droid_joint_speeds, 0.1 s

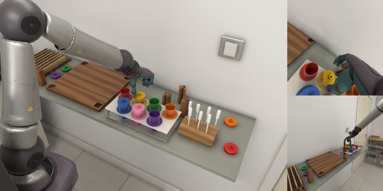R joints 19 19 -11 110 34 14 -38, 519 -218 120, 3 -2 -100, 93 -36 4, 69, tips 15 3 124, 24 87 126, 7 87 125, -10 41 60, -21 40 55. Torso joints 696. Base. Camera -289 -422 762, 76 18 -63, 23 -97 -1

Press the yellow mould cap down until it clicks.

[0.46, 0.10, 0.54, -0.05, 0.35, -0.29, -0.42, 0.28, 0.000, 0.000, 0.000, 0.000, 0.000, 0.000, 0.000, 0.000, 0.000, 0.000, 0.000, 0.000, 0.000, 0.000, 0.000, 0.000, 0.000, 0.000, 0.00]
